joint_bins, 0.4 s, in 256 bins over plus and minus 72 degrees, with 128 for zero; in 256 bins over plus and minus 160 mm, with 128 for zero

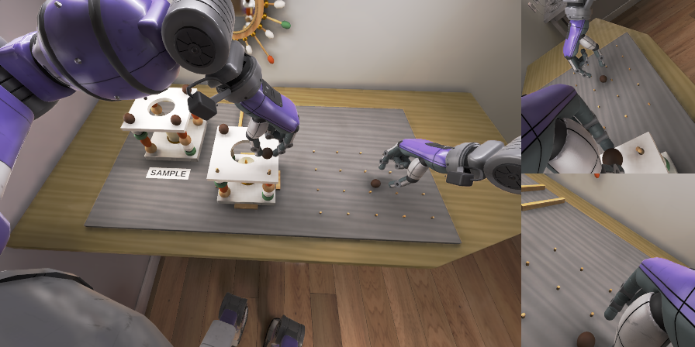R joints 109 62 -109 109 -109 31 -151, 490 -178 65, -8 15 -99, 87 50 0, 21, tips 15 22 124, 15 72 125, 7 44 74, -10 40 66. L joints 91 55 -65 132 79 -74 8, 376 94 174, -5 13 -99, -41 90 14, 8, tips 15 -31 124, 15 -64 126, 7 -44 63, -10 -42 56. Torso joints 445. Base. Head 20 59. Camera 144 24 493, 48 18 -86, 34 -94 0

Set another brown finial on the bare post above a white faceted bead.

128 128 128 128 128 128 128 56 128 128 128 128 128 128 128 128 128 128 128 128 121 155 136 129 155 134 80 0 128 128 128 128 128 128 128 127 128 128 128 128 128 128 128 128 128 128
